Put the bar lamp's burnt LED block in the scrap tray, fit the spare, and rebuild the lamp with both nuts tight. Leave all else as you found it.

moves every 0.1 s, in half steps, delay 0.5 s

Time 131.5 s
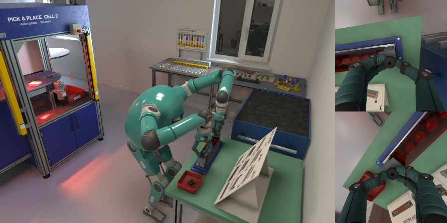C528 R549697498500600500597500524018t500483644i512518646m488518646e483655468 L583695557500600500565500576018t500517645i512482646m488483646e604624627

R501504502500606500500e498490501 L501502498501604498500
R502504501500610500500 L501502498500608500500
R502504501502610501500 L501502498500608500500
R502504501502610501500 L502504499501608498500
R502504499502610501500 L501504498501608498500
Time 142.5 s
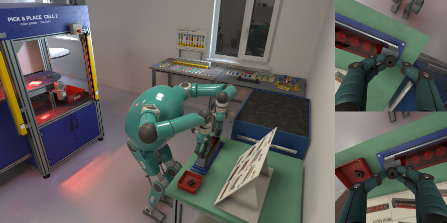C528 R550697498500600500567500574022t500481645i512521646m488519646e481646469 L583695557500600500510500599022t500520645i512479646m488482646e613653623

R502500501498386501500 L500500500500386500500
R502500501498386501500t500498500 L499498498499386502500m500499500
R502500501500386500500 L499498498499386502500e496478501
R501500502500386500500 L501500498500386500500
R501498502498386499500 L501500498500386500500
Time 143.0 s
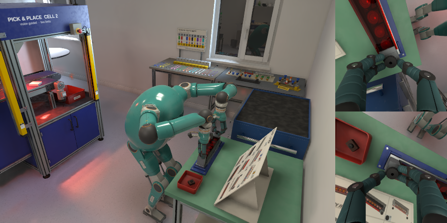C528 R550697498500600500482500598027t500478645i512523646m488523646e481647469 L582695557500600500427500569025t500521645i512478646m488481646e612650624

R499500502498386499500e502500501 L501500498500386500500
R499500502498386499500 L502500499500386500500m500499500
R499500502498386499500 L502500499498386499500t500501500i500499500
R499502502500386500500 L502500499498386499500m500499500e495478505
R499500502499386502500 L502500499500386500500m500499500
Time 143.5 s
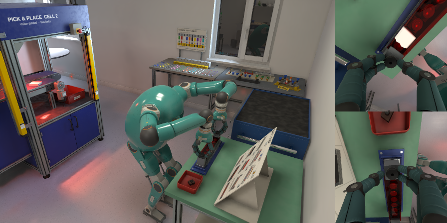C528 R550697498500600500405500532029t500476645i512523646m488523646e483649469 L582695556500600500405500470025t500521645i512478646m488480646e611645624

R498500501498386499500 L502500499499386502500t500501500m500499500
R498500501498384499500e498502499 L502500501499386502500m500499500
R498500501498386499500 L502500501500386500500e493476504
R498498501498386499500 L502500501500386500500
R498500499500386500500 L500498500500386500500
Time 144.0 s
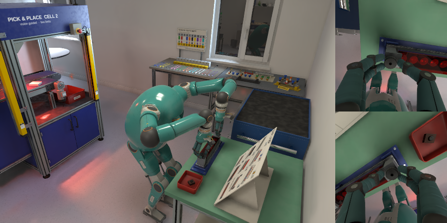C528 R550697498500600500426500433029t500476645i512523646m488523646e483651468 L582695556500600500480500402027t500522645i512478646m488479646e610640625

R498502499499386502500 L501500502500386500500e491476504
R498500499498386499500 L501500502500386500500t500501500
R498500499498386499500e500504500 L501498502500386500500
R499500498498386499500 L499500502498386499500
R501500498500388500500 L499500502500386500500e488472505
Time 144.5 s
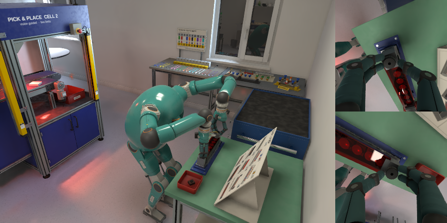C528 R550697499500600500524500403029t500476645i512523646m488523646e483652468 L583695556500600500576500435028t500523645i512478647m488477646e608634626

R501500498500386500500 L499500502499388502500
R499500498498394499500 L499500502499396502500
R499500498498434499500 L499500502500432500500
R500500500500476500500
hold
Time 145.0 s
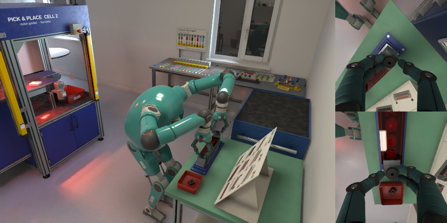C528 R549697498500600500596500473029t500476645i512523646m488523646e483654468 L583695556500600500593500536029t500524645i512477647m488477646e605628627

hold
R500500500500506500500t500504500i500496500m500496500 L500502500500506500500t500497500i500504500m500504500
R500500500500514500500t500505500 L500500500500514500500t500496500i500505500m500505500
R500500500500534500500t500505500i500496500m500496500 L500500500500534500500i500505500
R500500500500556500500t500504500i500501500m500495500e500492500 L501500498500556500500t500496501i500499500m500501500
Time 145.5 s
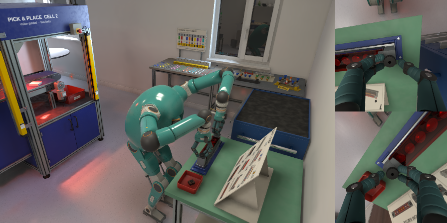C528 R549697498500600500597500524029t500476645i512523646m488523646e483656467 L583695556500600500564500576029t500524645i512477647m488477646e604625627

R499500502500580500500t500503499i500498499m500498499 L501500498500580500500t500496501m500499500
R499500502502602501500t500510496i500492497m500493497 L500502500500602500500t500498499i500505499m500503499
R501500502502612501500t500515494i500488496m500489496e499490502 L500502500500612500500t500491496i500512497m500510497e508520500
R502500501502614501500t500515494i500488496 L501500498501614498500t500483492i500517494m500516494
R502498501500614500500t500516493i500487496m500488496 L501498498501614498500t500481491i500516494m500517494
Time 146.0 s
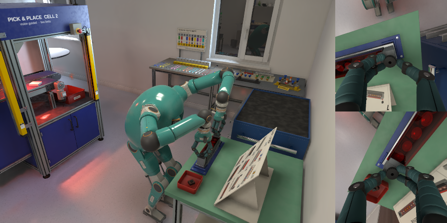C528 R549697498500600500600500499021t500481646i512520647m488519647e483655468 L583695556500600500581500558023t500520645i512479647m488481647e605626627

R502498501500616500500t500515493i500489496m500489496 L501498498500614500500t500481491i500516494m500517494
R502498501502614501500t500516493i500488496m500489496 L501498498500614500500t500483493i500514495m500515495
R502498499502614499500t500518491i500486495m500487495e497486503 L501498498501614498500t500482492i500515494m500516494
R502498499500614500500t500517493i500487496m500488496 L501498498501614498500t500481492i500516495m500517494
R502498499500614500500t500518491m500487495 L500498500500614500500
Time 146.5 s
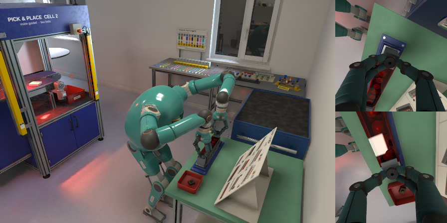C528 R549697499500600500553500415018t500483645i512518646m488517646e483653468 L583696556500600500593500462018t500517645i512482646m488483646e607632626

R502498499502614501500t500519491i500486495 L500498500500614500500i500516494e506516500
R501498496502616501500 L500500500499614498500
R501500496500614500500 L500500500499614498500
R501500498500614500500 L500500500500614500500
R501498496502614501500 L502500501500614500500
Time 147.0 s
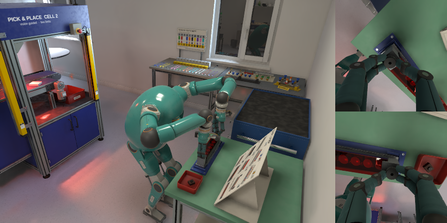C528 R550697499500600500452500412018t500482645i512518646m488517646e483651468 L582696556499600500512501401017t500518645i512483647m488483646e610639625

R499498496502614499500 L502500501500614500500e504514499
R499498496500614500500 L502498501501614498500
R499498496500614500500 L502498501501614498500
R499498498502616501500e493488502 L502500501500614500500
R497498497502614501500 L502500501500614500500
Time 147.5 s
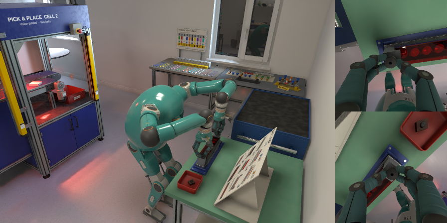C528 R550697498500600500400500500018t500483645i512518646m488517646e483649469 L582696556500600500419500441017t500518645i512483646m488484646e611644625

R497498497500614500500 L502498501500616500500e502514499
R499498498500614500500 L502498501501614498500
R498498499500614500500 L502500501501612498500
R496498499500614500500 L504500501500614500500
R498498499502616501500 L504498501500616500500
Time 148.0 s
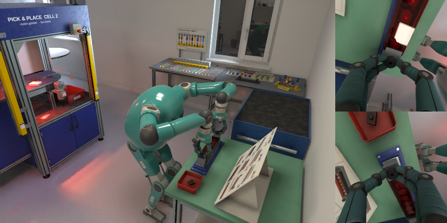C528 R550697498500600500452500587018t500483645i512518646m488517646e482647469 L582696556500600500409500542017t500518645i512483646m488484646e612649624

R498498499502608501500 L504498501500606500500e501504502
R498498499500568500500 L502500501500568500500
hold
hold
R500498500500500500500
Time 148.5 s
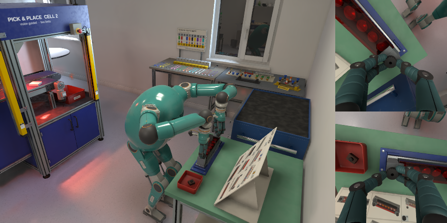C528 R550697498500600500553500585018t500483645i512518646m488518646e481646469 L582696557500600500493500600017t500518645i512483646m488484646e613653623

Lt500480491i500514495m500515494
Rt500514494i500489496m500489496 Lt500485493i500511496m500511496
R500498500500494500500t500505498i500496499m500496499 L502498501501494498500t500495498i500504499m500504499
R500498500500484500500t500499500i500501500m500501500 L502498501501484498500t500501500i500499500m500499500
R500498500498466499500t500498500i500502500m500502500 L500500500500466500500t500502500i500498500m500498500
R500500500498446499500t500497500i500502500m500503500 L500500500500444500500t500503500i500497500m500497500
R502500501500418500500t500498500e500500500 L500500500500418500500t500503500i500497500m500497500
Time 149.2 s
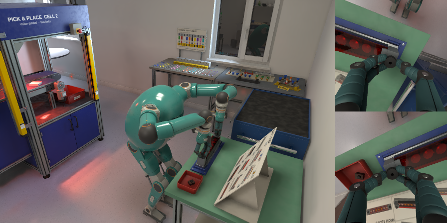C528 R549697498500600500576500565018t500483645i512518646m488518646e481646469 L582696557500600500523500597017t500518645i512483647m488484646e613653624

R502500499500398500500 L498500499500398500500
R502500499498390499500 L496500499499388502500
R502500501498386499500 L498500499498386501500m500498500e497480503
R502500501498384499500t500499500e504500501 L501500498498386499500t500501500
R502500501498386499500 L499498498500386500500
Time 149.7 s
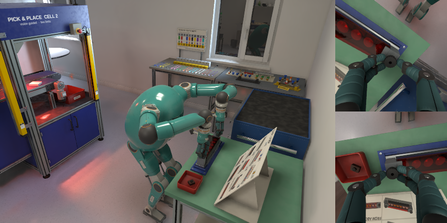C528 R550697498500600500542500591025t500479645i512521646m488521646e481646469 L583696557500600500481500598025t500522645i512479647m488480647e612652624

R502500501498386499500t500499500 L499498498499386502500
R501500502498386501500t500498500i500501500 L499500498499386502500
R501500502498386501500 L501500498500386500500e497480505
R501500502500386500500m500501500 L501500498500386500500
R499500502500386500500 L501500498500386500500
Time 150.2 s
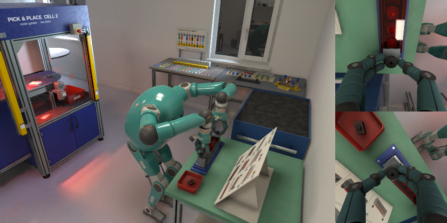C528 R550697498500600500443500582026t500479645i512522646m488522646e482647469 L582695556500600500406500533028t500523645i512478647m488477647e612648624

R498500501498386499500e500502500 L502500499500386500500
R498500501498386499500 L502500499498386499500e493476502
R499500502498386499500 L502500501498386499500
R499500504500386500500 L502500501500386500500
R498500501500386500500 L502500501499386502500
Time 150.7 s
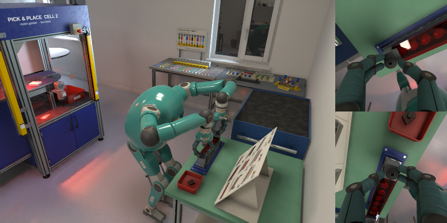C528 R550697498500600500401500490029t500477645i512522646m488522646e483650468 L582696556500600500425500433029t500524645i512478647m488477647e611644624

R498500499498386499500e498502499 L500500500499386502500e493476504
R498500501498384499500 L502500501500384500500
R498500501498386499500 L502498501500386500500
R498502499498386499500 L501500502500386500500
R499500498498386499500 L501500502500386500500e491476504
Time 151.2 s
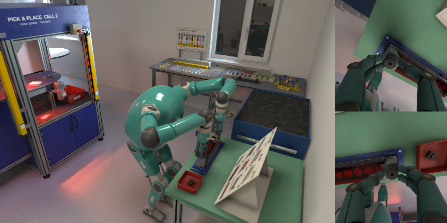C528 R550697499500600500460500408029t500477645i512522646m488522646e483652468 L583696556500600500522500402029t500524645i512478647m488477647e610639625

R498500499499386502500 L501500502500386500500
R498498499499386502500e500500500 L499498502498386499500
R499500498498386499500 L499500502498386499500
R501500498498386499500 L499500502499386502500
R501502498498394499500 L499500502499394502500e485474500
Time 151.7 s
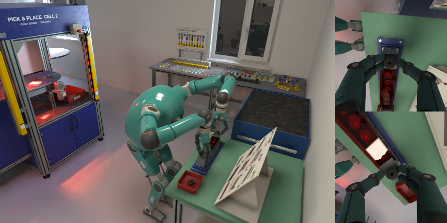C528 R549697499500600500561500421029t500477645i512522646m488522646e483653468 L583696556500600500596500472029t500524645i512478647m488477647e607632626

R501500498500434500500 L500498500500434500500
R498498499500476500500
R500500500
L500500500500500500500
hold
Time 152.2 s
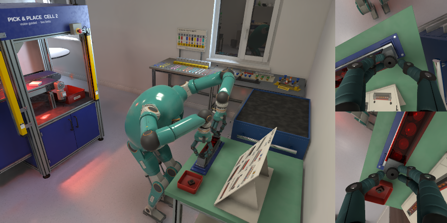C528 R549697498500600500599500513029t500477645i512522646m488522646e483655468 L583696556500600500572500569029t500524645i512478647m488477647e604626627

hold
R500500500500506500500t500503500i500496500m500497500 L500500500500506500500t500496500i500505500m500505500
R500500500500514500500t500504500m500496500 L500500500500516500500t500495500i500506500m500506500
R500500500500534500500i500495500m500496500 L502500501500534500500i500506500m500506500
R499500502500554500500t500504500i500501500m500496500 L502500501500554500500t500499500i500502499m500501499
R499500502502580501500t500499500i500499500m500500501e497488503 L502502499500580500500t500494498i500507497m500505498
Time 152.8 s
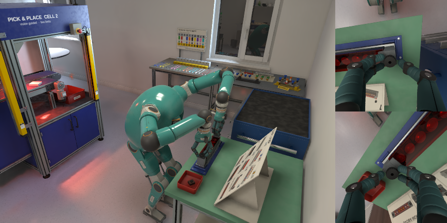C528 R549697498500600500597500524029t500477645i512522646m488522646e483655468 L583695556500600500564500577029t500524645i512478647m488477647e604624627

R499500502502602501500t500506498i500493498m500494498 L502502499500602500500t500487495i500513495m500511496
R502500501502614501500t500513495i500488496m500489496 L501500498501612498500t500484493i500517494m500514495
R502500501500614500500t500515494i500487495m500488495 L501500498501614498500t500483492i500518493m500515494
R502500501500614500500t500516493i500487495m500488495 L500500500501614498500t500483492i500518493m500515494
R502500501502614501500t500518492i500486495m500487495 L502498501500614500500e507518498
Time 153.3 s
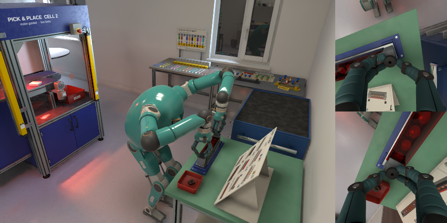C528 R549697498500600500600500492022t500481645i512520647m488519647e483654468 L583695556500600500585500552021t500520645i512480647m488482647e605628627

R502498501502614501500i500485495m500487495e499490502 L502500501500614500500
R502498501500614500500t500518492 L502500501501614498500
R502500501500616500500 L502498501501614498500
R502500499502614501500 L502498501501614498500
R502498499502614501500e496490501 L502500501501614498500
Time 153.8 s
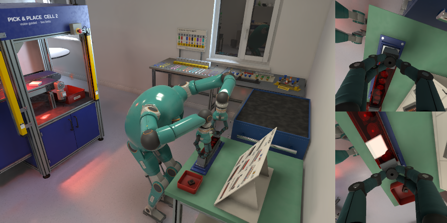C528 R550697499500600500543500410018t500482644i512518646m488517646e483653468 L582696556500600500588500452017t500517644i512482647m488483646e608634626

R501498498500614500500 L502500501501614498500
R501500498500614500500t500517493i500488495m500489496 L502498501500614500500
R501500498502616501500t500519492i500486495m500487496 L502498501500614500500e504516499
R501500496502614501500 L502498501500614500500
R501500496500614500500 L502500501498614499500
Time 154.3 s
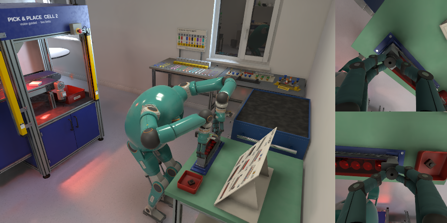C528 R550697499500600500443500418018t500482644i512517646m488517646e483651468 L582696556500600500501500400017t500517644i512482646m488484646e610640625

R499500498500616500500m500487495e497488503 L502498499498614499500
R499500498500614500500 L502498499501614498500e502510499
R499500498502614499500 L502498499501614498500
R499500498502614499500 L502498501500616500500
R499500498502614501500 L502498501500616500500
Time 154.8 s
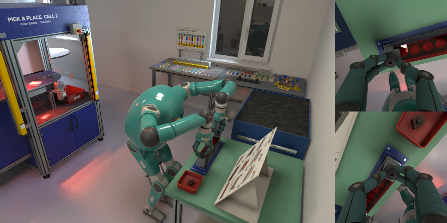C528 R550697498500600500401500511018t500482644i512517646m488517646e483650468 L582696556499600501413500450017t500518644i512482646m488484646e611645625

R499500498500614500500 L502498501500614500500
R498500499500614500500e496492501 L502498501500612500500
R498500499502614501500 L502498501500614500500
R498500499502614501500 L502500501501614498500
R498500499500606500500 L502498501500606500500
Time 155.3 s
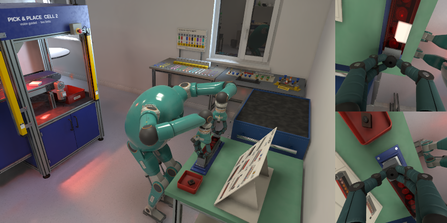C528 R550697498500600500461500592018t500482644i512517646m488517646e482648469 L582696557500600500415500552017t500518645i512483646m488485646e612650624

R498500499500568500500 L502498501500568500500
Ri500484494
R500500500500504500500
L500498500500500500500
hold
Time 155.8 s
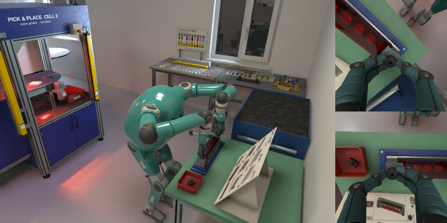C528 R549697498500600500561500579018t500483644i512518646m488518646e481646469 L583696557500600500503500600017t500518644i512483646m488484646e613654623

Rt500512495i500490496m500491497 Lt500486494i500512496m500509497
R501500498500494500500t500504499i500496499m500497499 L499498502500494500500t500495498i500504499m500503499
R501500498500484500500t500499500i500501500m500501500e499494502 L499498502500484500500t500501500i500499500m500499500
R501500498498466499500t500498500i500502500m500502500 L500500500500466500500t500502500i500498500m500499500e498488499
R501500498498446499500t500497500i500502500m500503500 L500500500500446500500t500503500i500498499m500498499
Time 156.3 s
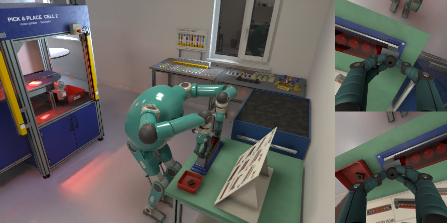C528 R549697498500600500576500565018t500483644i512518646m488518646e481646469 L583696557500600500523500597017t500518644i512482646m488484646e613655623

R500500500500420500500 L498500499500420500500
R502500501500398500500t500499500 L498500499500398500500
R502500501498388499500 L498500499500388500500e498484501
R502500501498386499500 L498500499499386502500
R502500501498384499500t500499500i500501500 L498500499498384499500i500499501m500498501
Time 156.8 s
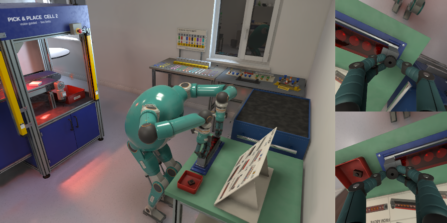C528 R550697497500600500562500578023t500481645i512521647m488520646e481646469 L583696557500600500505500600022t500520645i512480647m488482646e613653624

R502500501498386499500e504504499 L499500498500386500500t500501501e499480502
R502500501498386499500t500498500m500501500 L499500498500386500500m500498501
R501500502498386499500 L501498498500386500500
R501500502498386501500e506504500 L501500498498388501500t500501500m500499500
R501500502498386501500t500499501 L501500498498386501500m500499500e497482505
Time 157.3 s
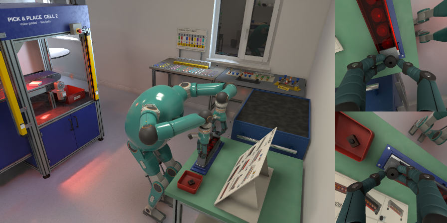C528 R550697498500600500471500596026t500479645i512521647m488522646e482648469 L582696557500600500420500560025t500522645i512479646m488480645e612650624

R499500502500388500500 L501500498500386500500m500499500
R499500502500386500500 L502500499500386500500
R498500501498386499500e500502500 L501500498500386500500e495476505
R499500502498386499500 L502500499500386500500
R498498501498386499500 L502498499500386500500
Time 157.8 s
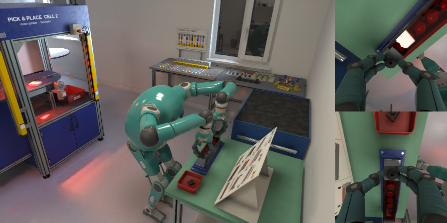C528 R550697498500600500402500521028t500477645i512522647m488522646e483649469 L582696556500600500408500460028t500523645i512478647m488478646e611645625

R498500501500386500500 L502500501499386502500
R498500501500386500500e502504501 L502500501498386501500
R499500502498386499500 L502500501500386500500e491472504
R498500499498386499500 L502498501500386500500
R498500499498386499500 L501498502500388500500
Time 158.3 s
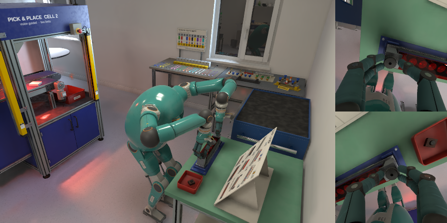C528 R550697498500600500434500425029t500476646i512522647m488523646e483651468 L582696555500600500491500400029t500524645i512478647m488478646e610639625

R498502499498386499500 L501502502500386500500
R498500499498386499500 L501500502500386500500
R499500498499386502500e500502500 L499500502499386502500e489474503
R499500498499386502500 L499500502500386500500
R501500498498386499500 L499500502500386500500
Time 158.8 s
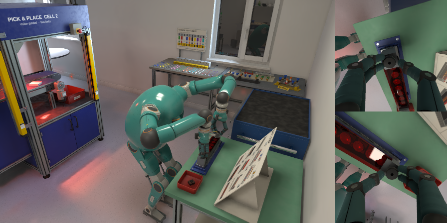C528 R550697499500600500533500406029t500476646i512522647m488523646e483653468 L583696556500600500583500444029t500524645i512478647m488478646e608634626

R501500498498394499500 L498500501498394499500
R501500498500432500500 L499498502500432500500
R500500500500476500500 L500500500500476500500
hold
R500500500500500500500 L500500500
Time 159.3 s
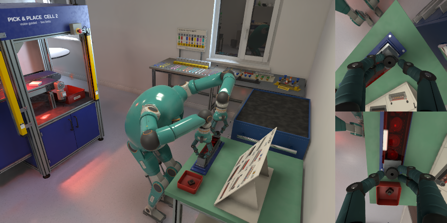C528 R549697498500600500599500483029t500476646i512522647m488523646e483655468 L583696556500600500590500545029t500524645i512478647m488478646e605627627

hold
hold
R500500500500506500500t500505500i500495500m500496500 L500500500500506500500t500496500i500505499m500504500
R500500500500514500500t500506500 L500500500500514500500i500506499m500505500
R500500500500534500500t500506500i500495500m500495500 L500500500500532500500t500495500i500506500
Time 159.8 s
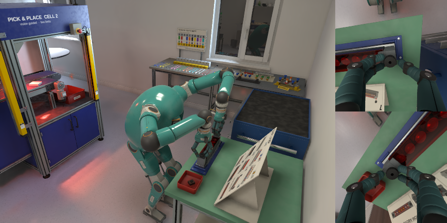C528 R549697498500600500597500524029t500476646i512522647m488523646e483656468 L583696556500600500565500576029t500524645i512478647m488478646e604626627

R499500502500556500500i500499500m500495500 L502500501500554500500t500498500i500501500m500501500
R499500502500582500500t500506498i500494498m500496499e495488503 L502500499500582500500t500496498i500504498m500503499
R499500502502602501500t500512495i500489496m500492497 L502502499502604501500t500490496i500509496m500508497
R499500502502610501500t500514494i500488496m500491496 L501502498500612500500t500487495i500513495m500511496e509522496
R502500501502614501500t500514494i500488496m500490496 L501500498500614500500t500487495i500514495m500511496
R502500501500614500500t500517493i500485495m500488496 L500500500501614498500t500489496i500512496m500510497
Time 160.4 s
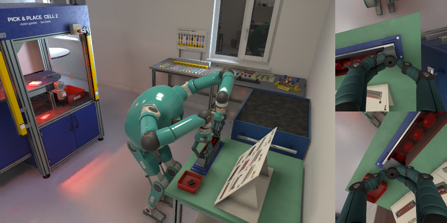C528 R549697498500600500600500506021t500481646i512519647m488519647e483655468 L583696556500600500577500564022t500520645i512480647m488481647e605627627

R502500501500616500500t500519491i500484494m500486495 L500500500501614498500t500487494i500514495m500511496
R502498501502614501500t500521490i500482493m500485494e499490502 L500500500501612498500t500485493i500515494m500513495
R502498499502614501500 L500500500501614498500t500483492i500516494m500514494
R502500499500614500500 L500500500500614500500e505516497
R502500499500616500500 L502500501500614500500m500514495
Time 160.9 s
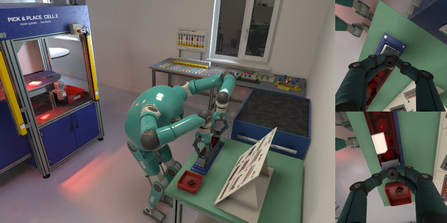C528 R549697499500600500561500421018t500483645i512518647m488518646e483653468 L583696556499600500596500472018t500517644i512481646m488482646e608634626

R501498496500614500500e494490500 L502498501501614498500
R501498496502614501500 L502500501501616498500
R501500496502614501500 L502500501501614498500
R501500496500616500500 L502500501501614498500
R501500496500616500500e496492501 L502500501500614500500
